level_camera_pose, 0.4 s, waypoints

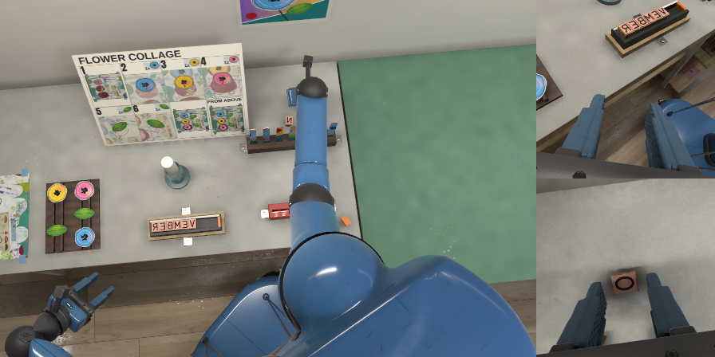R 98 1353 583, -6 94 34, 98 0 17, 44. L -415 1269 42, 46 68 57, 77 0 -63, 44. Base. Camera 1383, 0 97 24, 100 0 0
R524838396494594534598500517044 L396817261546568557577500437044 B500500500

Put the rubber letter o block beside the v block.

R524839396494594534598500517014
